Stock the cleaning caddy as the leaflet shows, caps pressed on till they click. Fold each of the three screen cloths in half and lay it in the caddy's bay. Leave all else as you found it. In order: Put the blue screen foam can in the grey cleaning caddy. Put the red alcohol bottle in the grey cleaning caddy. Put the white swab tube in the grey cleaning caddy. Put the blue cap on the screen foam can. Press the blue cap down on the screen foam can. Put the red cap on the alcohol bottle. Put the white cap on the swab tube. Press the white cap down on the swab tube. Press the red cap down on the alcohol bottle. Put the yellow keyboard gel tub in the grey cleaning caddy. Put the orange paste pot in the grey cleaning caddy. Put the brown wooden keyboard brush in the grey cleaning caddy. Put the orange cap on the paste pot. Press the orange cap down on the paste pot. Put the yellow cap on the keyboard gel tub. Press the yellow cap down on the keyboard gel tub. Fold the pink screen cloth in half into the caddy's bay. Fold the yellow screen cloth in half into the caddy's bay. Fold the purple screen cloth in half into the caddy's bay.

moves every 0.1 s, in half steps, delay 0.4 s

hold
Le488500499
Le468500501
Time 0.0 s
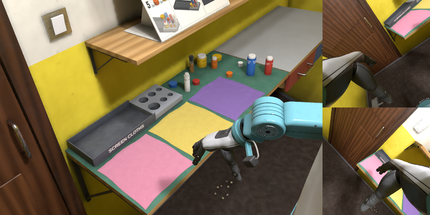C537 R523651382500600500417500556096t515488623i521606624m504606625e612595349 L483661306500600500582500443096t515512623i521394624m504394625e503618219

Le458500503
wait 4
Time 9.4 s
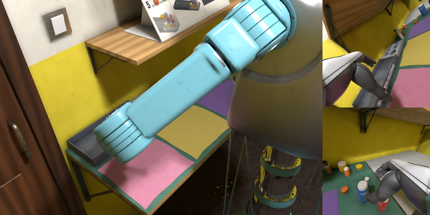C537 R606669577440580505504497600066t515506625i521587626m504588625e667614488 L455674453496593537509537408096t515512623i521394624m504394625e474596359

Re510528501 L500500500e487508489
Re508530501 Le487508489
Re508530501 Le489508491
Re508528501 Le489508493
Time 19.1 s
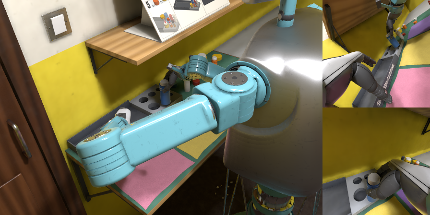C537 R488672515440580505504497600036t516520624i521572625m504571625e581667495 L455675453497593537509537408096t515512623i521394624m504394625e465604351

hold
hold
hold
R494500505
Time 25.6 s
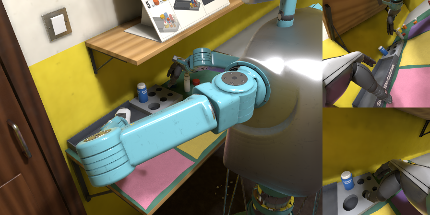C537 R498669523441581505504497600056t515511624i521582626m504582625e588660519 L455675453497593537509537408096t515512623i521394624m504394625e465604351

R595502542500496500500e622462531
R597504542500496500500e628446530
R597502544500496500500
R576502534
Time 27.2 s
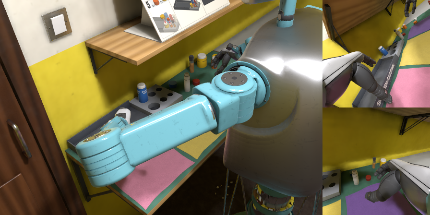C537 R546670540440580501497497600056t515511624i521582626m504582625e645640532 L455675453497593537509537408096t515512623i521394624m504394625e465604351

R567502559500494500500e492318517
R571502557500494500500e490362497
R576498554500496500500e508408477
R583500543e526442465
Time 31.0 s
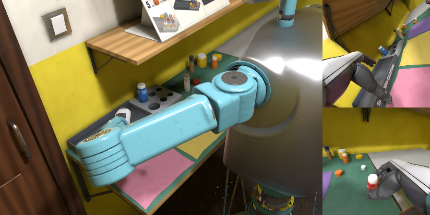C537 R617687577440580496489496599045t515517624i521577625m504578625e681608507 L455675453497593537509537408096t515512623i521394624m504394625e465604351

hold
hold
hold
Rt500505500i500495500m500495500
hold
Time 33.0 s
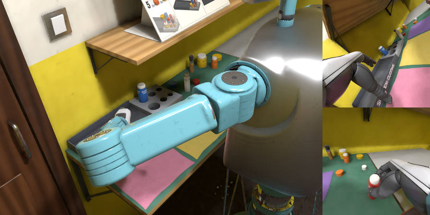C537 R616687576440580496489496599029t515524624i522567625m504568625e681607507 L455675453497593537509537408096t515512623i521394624m504394625e465604351

R500494500
R498486500
R496476500
R490468499
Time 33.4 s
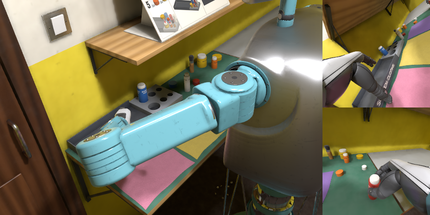C537 R616687576440580496489496599028t515524624i521567625m504568625e681607507 L455675453497593537509537408096t515512623i521394624m504394625e465604351

R473466495
R455470489
R432480485
R416488483
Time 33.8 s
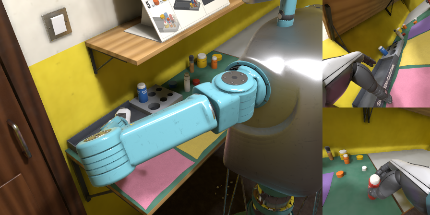C537 R616685576440580496489496599028t515524624i521567625m504568625e681605507 L455675453497593537509537408096t515512623i521394624m504394625e465604351

R404492482
R401496481
R399496479
R399496479
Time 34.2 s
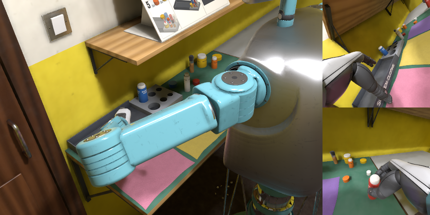C537 R607679574441580497489496599028t515524624i521567625m504568625e678597512 L455675453497593537509537408096t515512623i521394624m504394625e465604351

R399496479
R401496477
R406496468
R411496459
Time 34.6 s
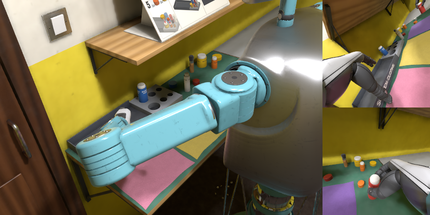C537 R586678571441580496489496599028t515524624i521567625m504568625e670597525 L455675453497593537509537408096t515512623i521394624m504394625e465604351

R416498449
R419498440
R420500434e424536539
R422500432e413536536
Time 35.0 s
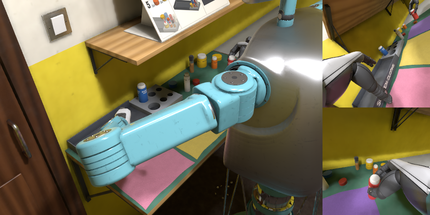C537 R566677565441580496489497599028t515524624i521567625m504568625e659603536 L455675453497593537509537408096t515512623i521394624m504394625e465604351

R422500432e407536530
R424500432e402538523
R424500432e397538515
R422500434e394538508
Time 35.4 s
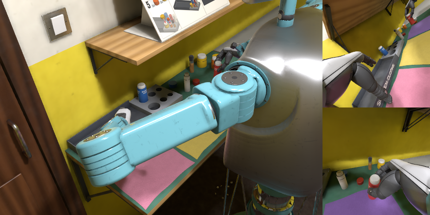C537 R548677554441580496489496599028t515524624i521567625m504568625e645611544 L455675453496593537509537408096t515512623i521394624m504394625e465604351

R421500442e397534499
R422500450e403528493
R421500462e410522488
R419500475e418516483
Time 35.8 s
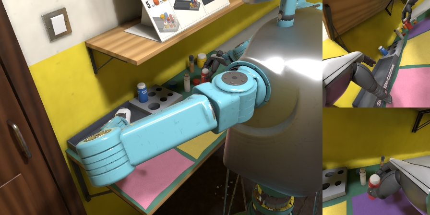C537 R532677539441580497489496599028t515524624i521567625m504568625e624619550 L455675453497593537509537408096t515512623i521394624m504394625e465604351

R418500485e424510482
R418500489e430504482
R427498494
R437498495
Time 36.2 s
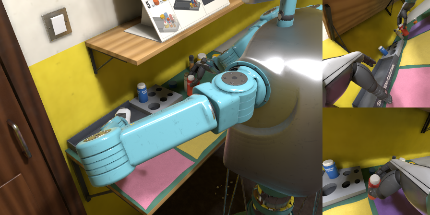C537 R515677529441580496489496599028t515524624i521567625m504568625e603625548 L455675453496593537509537408096t515512623i521394624m504394625e465604351

R455500497
R472500497
R488498499
hold
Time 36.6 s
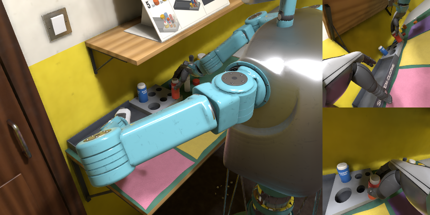C537 R499677526441580496489496599028t515524624i521567625m504568625e588627544 L455675453497593537509537408096t515512623i521394624m504394625e465604351

hold
hold
hold
R500500500e506512497
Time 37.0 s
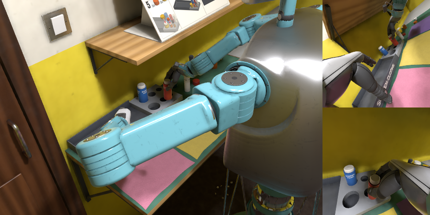C537 R492677526441580496489496599028t515524624i521567625m504568625e582628542 L455675453497593537509537408096t515512623i521394624m504394625e465604351

Re515536490
Re522556481
Re525564473
Re523566469
Re520564464
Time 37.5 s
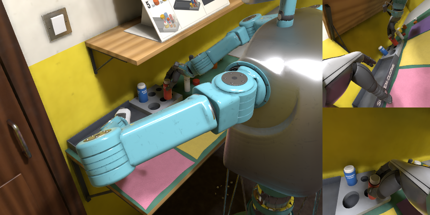C537 R492677526441580496489496599028t515524624i521567625m504568625e583628542 L455675453497593537509537408096t515512623i521394624m504394625e465604351

Re518562460
Re517558454
Re515558450
Re509546457
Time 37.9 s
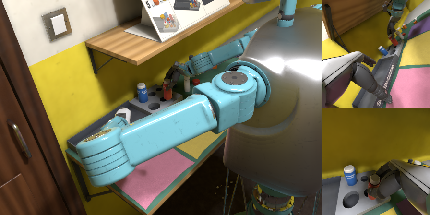C537 R492677526441580496489496599028t515524624i521567625m504568625e587641537 L455675453497593537509537408096t515512623i521394624m504394625e465604351

hold
hold
hold
R494500505
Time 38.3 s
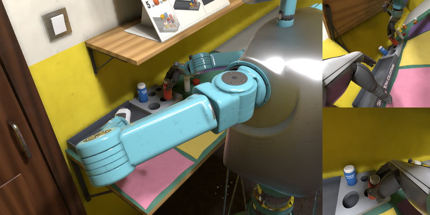C537 R492677526441580496489496599028t515524624i521567625m504568625e591653527 L455675453497593537509537408096t515512623i521394624m504394625e465604351

R489500509
R479498514
R470498519500500498500
R463498528
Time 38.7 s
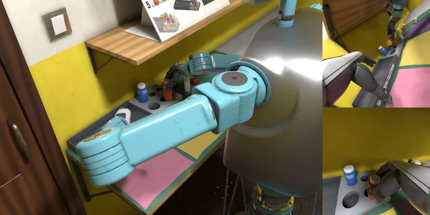C537 R492677526441580496489496599028t515524624i521567625m504568625e591656525 L455675453497593537509537408096t515512623i521394624m504394625e465604351

R459498531502500498500
R459500531
R461500528
R464502524
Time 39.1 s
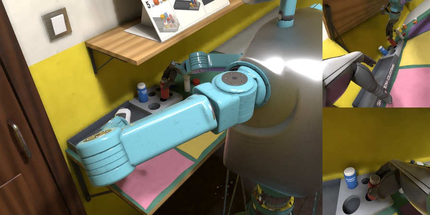C537 R488677529441581496489496599028t515524624i521567625m504568625e588655525 L455675453497593537509537408096t515512623i521394624m504394625e465604351

R470502517500500498500
R475504513
R481504508e484488500
R489504505
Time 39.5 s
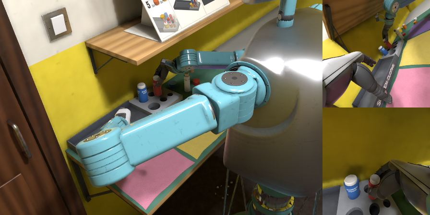C537 R479677535442581497489496599028t515524624i521567625m504568625e581652524 L455675453497593537509537408096t515512623i521394624m504394625e465604351

R492500503
R496500500
R498500500
hold
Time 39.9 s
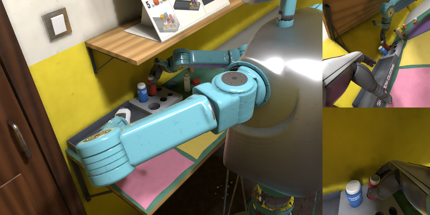C537 R474678538443582497489496599028t515524624i521567625m504568625e576650523 L455675453497593537509537408096t515512623i521394624m504394625e465604351

hold
hold
hold
R500502500502500500500
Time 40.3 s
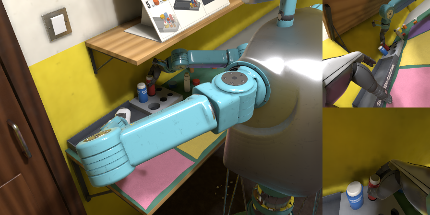C537 R473678539443582497489496599028t515524624i521567625m504568625e575649523 L455675453497593537509537408096t515512623i521394624m504394625e465604351

R500504500
R500508500
R500510500
R500512500500500498500
R500514500
R500516500
R500518500
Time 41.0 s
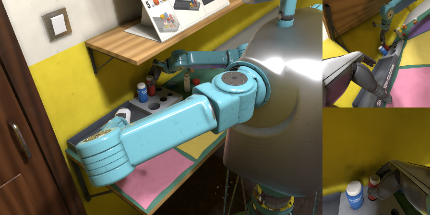C537 R473679539443582498489495599028t515524624i521567625m504568625e575649523 L455675453497593537509537408096t515512623i521394624m504394625e465604351

R500516500
R500514500
R502510500
R502506500
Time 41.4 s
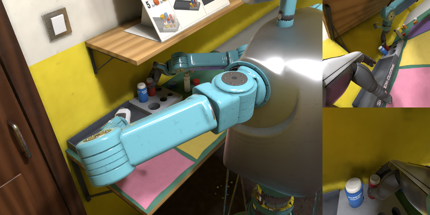C537 R473682539444583497489495599028t515524624i521567625m504568625e575650522 L455675453497593537509537408096t515512623i521394624m504394625e465604351

hold
R500502500
Rt500512498m500495498
hold
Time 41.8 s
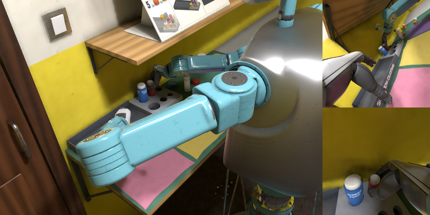C537 R473685539443582497489495599028t515524624i521567625m504568625e576651521 L455675453497593537509537408096t515512623i521394624m504394625e465604351

hold
Rt500506499i500497499m500498499
Rt500500499i500501500m500500501
Rt500499500m500501500
Rt500498500i500501500m500502500
Rt500498500i500502500m500502500
Rt500498500i500503500m500503500
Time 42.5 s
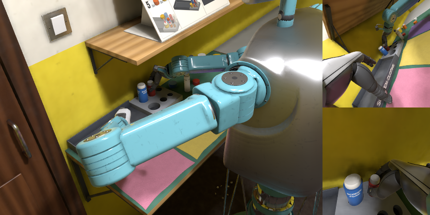C537 R473685539443582497489495599029t515524624i521567625m503568625e576651521 L455675453497593537509537408096t515512623i521394624m504394625e465604351

Rt500494500i500508500m500508500
Rt500496500
Rm501505500
hold
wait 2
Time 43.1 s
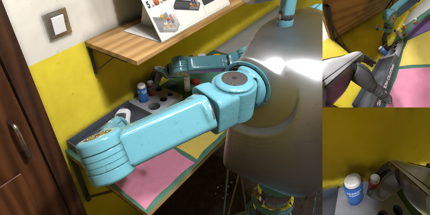C537 R473686539444583497489495599040t515518624i521574625m503574625e576651521 L455675453497593537509537408096t515512623i521394624m504394625e465604351

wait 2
R504494500
R508488501
R514480502
R520470502
R526462501e522494522
R535460504e527492525
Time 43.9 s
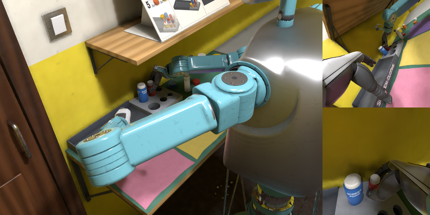C537 R473685539444582497489495599045t515517624i521577625m504577625e576651521 L455675453497593537509537408096t515512623i521394624m504394625e465604351

R543466507e537496526
R554474512500500502500e547502527
R566482517e561504527
R577488522498500502500e573502528
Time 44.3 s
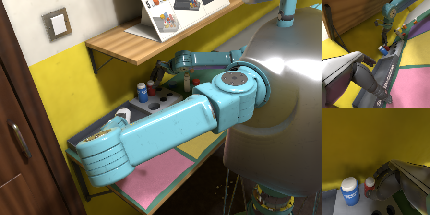C537 R477679539443582498489495599045t515517624i521577625m504577625e579651524 L455675453497593537509537408096t515512623i521394624m504394625e465604351

R583494525e583498527
R585500527498502502500e589494524
R586498529
R586500529498500502500
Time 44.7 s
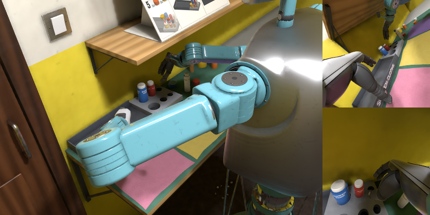C537 R488673541443582498489495599045t515517624i521577625m504577625e589651530 L455675453497593537509537408096t515512623i521394624m504394625e465604351

R581500527498500502500
R573502524
R552510518
R532518513
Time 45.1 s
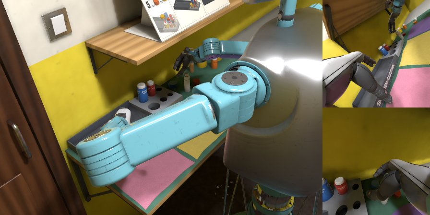C537 R506672547441581497490496599045t515517624i521577625m504577625e608649535 L455675453497593537509537408096t515512623i521394624m504394625e465604351

R507526507
R488532503500502502500t500501500
R476536499i500499500m500499500e479516492
R472536499500500500500i500500501m499500500e475516493
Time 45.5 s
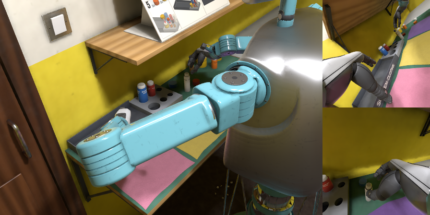C537 R521673551440580497490496599045t515517624i521577625m504577625e624645537 L456675453497593537509537408096t515512623i521394624m504394625e465604351

R474532501i500499500m500499500
R480528498
R486520498
R492514499
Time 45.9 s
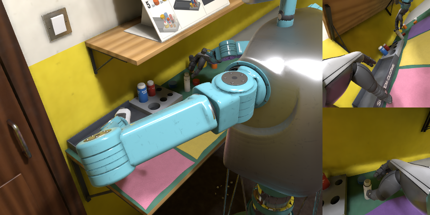C537 R520679552440580497491496599045t515517624i521577625m504577625e624647535 L455675453497593537509537408096t515512623i521394624m504394625e465604351

R496506498
R498502500
hold
hold
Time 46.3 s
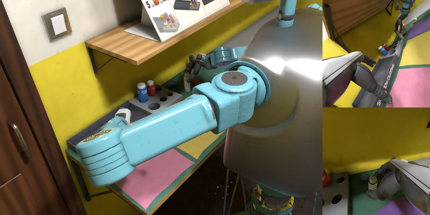C537 R515685552440580497490496599043t515518624i521576625m504576625e620650533 L455675453497593537509537408096t515512623i521394624m504394625e465604351

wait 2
Rt500502500i500498500m500497500
Rt500504500i500495500m500495500
Rt500504500m500495500
Rt500504500i500495500m500495500
Rt500504500i500496500m500495500
Ri500496500m500495500
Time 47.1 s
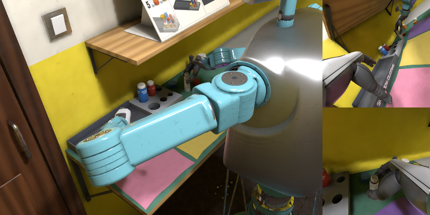C537 R515686552440580497490496599043t515518624i521576625m504576625e619651533 L455675453497593537509537408096t515512623i521394624m504394625e465604351

Rt499503500i500496500m500495500
Rt499503500i500496500m500495500
Rt500504500i500496500m500495500
Rt500504500i500495500m500495500
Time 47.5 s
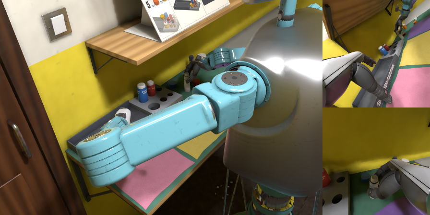C537 R515686552440580497490496599032t516522624i521570625m504569625e619651533 L455675453497593537509537408096t515512623i521394624m504394625e465604351

Rt500499500i500495500m500500499
Rt500503499i500499499m500499499
Rt501508498i500497499m500498499
Rt501514497i500495498m500496499
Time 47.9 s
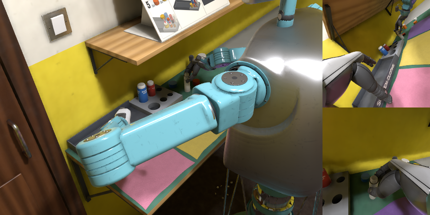C537 R515686552440580497490496599024t515525624i521565625m504563626e619651533 L455675453497593537509537408096t515512623i521394624m504394625e465604351

Rt501510498i500495499
hold
hold
R500494502
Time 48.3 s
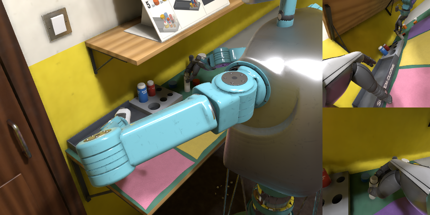C537 R515686552440580497490496599022t515526624i521564625m504563625e619651533 L455675453497593537509537408096t515512623i521394624m504394625e465604351

R500488502
R500476500
R500468498
R494462499
R484464498
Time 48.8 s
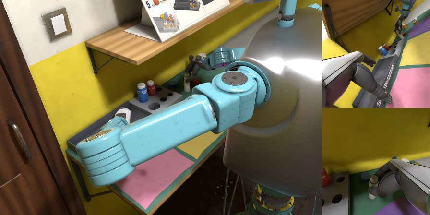C537 R515686552440580497490496599021t515527624i521563625m504563625e619651533 L455675453497593537509537408096t515512623i521394624m504394625e465604351

R469472495
R459480492e456500503
R447490490e445502498
R439496491
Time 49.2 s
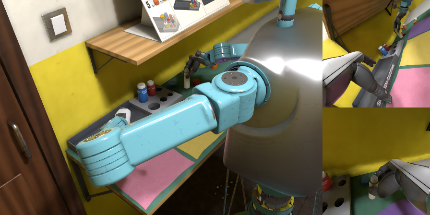C537 R514680552440580497490496599021t515527624i521563625m504563625e619649534 L455675453497593537509537408096t515512623i521394624m504394625e465604351

R434498489
R436500489
R441500490
R445502492
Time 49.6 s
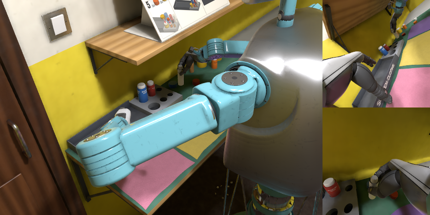C537 R506675551440580497490496599021t515527624i521563625m504563625e610650535 L455675453497593537509537408096t515512623i521394624m504394625e465604351

R451502493
R459504494
R469504495
R475504497
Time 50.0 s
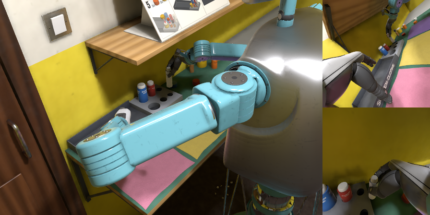C537 R493675549440580497490497599021t515527624i521563625m504563625e596651532 L455675453497593537509537408096t515512623i521394624m504394625e465604351

R482504498
R488502497
hold
hold
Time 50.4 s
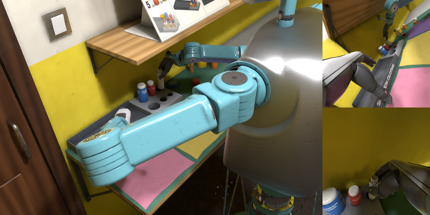C537 R484676548440580497490496599021t515527624i521563625m504563625e588651529 L455675453497593537509537408096t515512623i521394624m504394625e465604351

hold
R500502502
hold
R498504500502500498500
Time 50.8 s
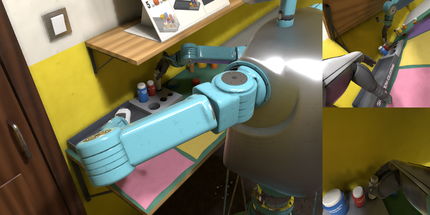C537 R481676547440580497490496599021t515527624i521563625m504563625e585650528 L455675453497593537509537408096t515512623i521394624m504394625e465604351

R498504500502500496500
R498504500502500496500e494492505
hold
hold
hold
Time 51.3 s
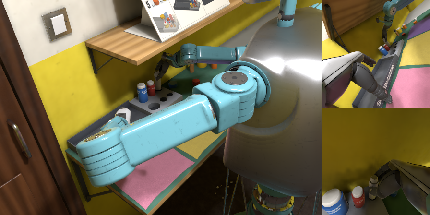C537 R481677547441580498490496599021t515527624i521563625m504563625e585650527 L455675453497593537509537408096t515512623i521394624m504394625e465604351

hold
R500502502t500508498m500495498
hold
R502502502
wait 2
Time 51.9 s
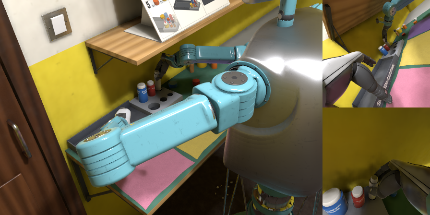C537 R481677548442581498490495599021t515527624i521563625m504563625e584649528 L455675453497593537509537408096t515512623i521394624m504394625e465604351

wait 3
R500504500
R500508500
R500512500
R500514500
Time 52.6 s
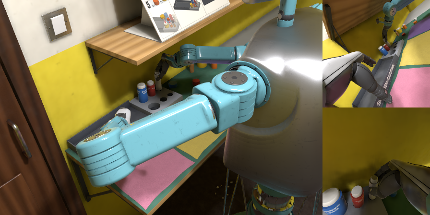C537 R481678548442581498490495599021t515527624i521563625m504563625e584649528 L455675453497593537509537408096t515512623i521394624m504394625e465604351

R500516500
R500518498
R500516498
R500514500
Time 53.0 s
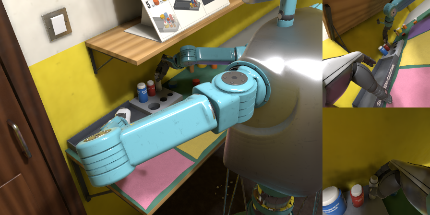C537 R481680548442581498490495599021t515527624i521563625m504562625e584650528 L455675453497593537509537408096t515512623i521394624m504394625e465604351

R500510502
R500506500
R500502500
hold
